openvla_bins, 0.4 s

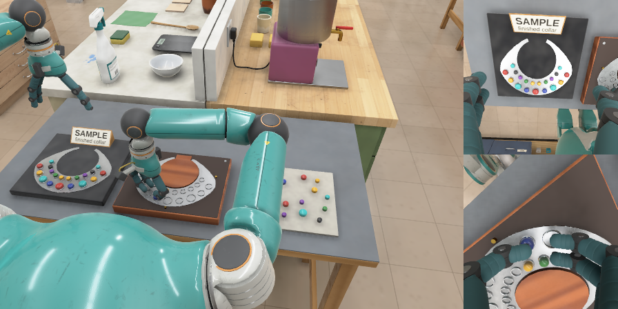R -216 103 947, 0 74 67, -75 -45 49, 19, tips 0 -19 130, 12 18 131, -12 18 130. L -457 -139 934, 0 74 67, 99 11 -11, 126, tips 0 75 145, 12 -74 147, -12 -74 147. Base. Camera 757, 0 -74 -67

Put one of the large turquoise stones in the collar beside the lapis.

165 116 116 127 130 129 48 128 130 125 128 128 128 128 128 128 128 128 128 128 128 128 255 128 128 128 128 128 128 128 128 128 128 128 128
